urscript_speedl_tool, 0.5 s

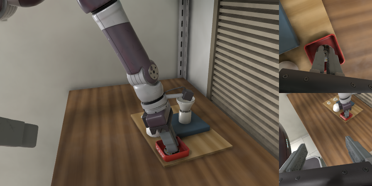R -199 167 253, 25 63 73, 97 -13 -22, 94. L 74 401 529, 33 94 -8, -24 0 -97, 12. Camera 434, -2 41 91, 100 4 0

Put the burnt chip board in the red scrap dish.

speedl(in_tool([0.000, 0.000, 0.000, 0.00, 0.00, 0.00]), a=5) # right
rq_move(0) # right
speedl(in_tool([0.003, 0.000, -0.006, 0.00, 0.00, 0.00]), a=5) # left
rq_move(184) # left
